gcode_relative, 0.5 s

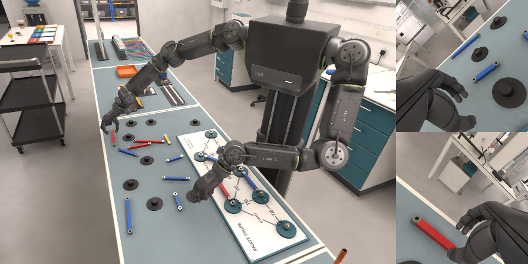R 436 -652 42, 0 0 -100, 85 -52 0, 31, tips 13 17 105, 20 61 106, 5 61 105, -9 34 55, -18 33 50. L 487 -30 67, 0 0 -100, -89 45 0, 30, tips 13 -18 104, 19 -61 105, 5 -61 105, -8 -34 56, -18 -33 50. Base. Camera 980 321 737, -66 -51 -55, -63 77 3

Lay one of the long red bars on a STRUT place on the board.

T1 G91 G1 X0.2 Y-0.8 Z-0.4 A0.0 B0.0 C0.0 S30.6
T2 G91 G1 X32.2 Y-66.9 Z-19.9 A0.1 B0.0 C-4.3 S30.1
